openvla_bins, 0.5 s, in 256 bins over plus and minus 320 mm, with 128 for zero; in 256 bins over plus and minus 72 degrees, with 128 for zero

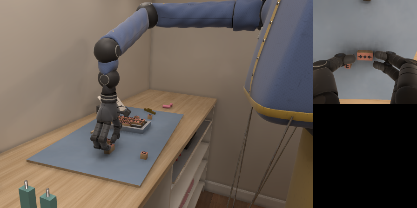R -184 160 919, -5 96 28, -31 25 -92, 45, tips 0 -35 159, 15 33 160, -15 33 160. Base. Camera 455, 5 -96 -28

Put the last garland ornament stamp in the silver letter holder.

128 129 128 128 128 128 62 128 129 128 128 126 128 128 126 128 128 128 128
